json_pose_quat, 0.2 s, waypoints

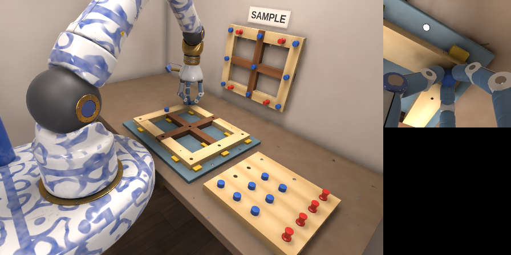R 535 218 896, -1 0 -100, 100 -1 -1, 13, tips 0 -12 146, 13 7 145, -13 8 146. Base. Camera -27 -411 1276, 59 63 -51, 75 -65 6
{"arm": {"position": [0.535, 0.218, 0.896], "rotation": [0.002, -0.709, -0.705, 0.003], "gripper": 0.013, "thumb": [0.000, -0.012, 0.146], "index": [0.013, 0.007, 0.145], "middle": [-0.013, 0.008, 0.146]}, "base": [0.000, 0.000, 0.000]}

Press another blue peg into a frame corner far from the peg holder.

{"arm": {"position": [0.536, 0.218, 0.898], "rotation": [0.004, -0.704, -0.710, 0.002], "gripper": 0.014, "thumb": [0.000, -0.013, 0.145], "index": [0.014, 0.008, 0.144], "middle": [-0.014, 0.008, 0.146]}, "base": [0.000, -0.001, 0.000]}
